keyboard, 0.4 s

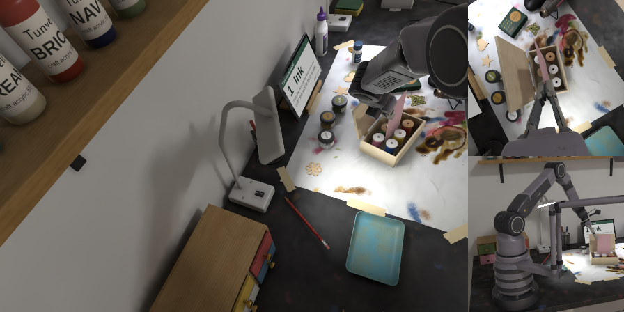R 237 584 488, 40 86 31, 71 -7 -70, 0. Camera 736, -19 79 58, 97 23 0

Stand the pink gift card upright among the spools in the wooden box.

> f20
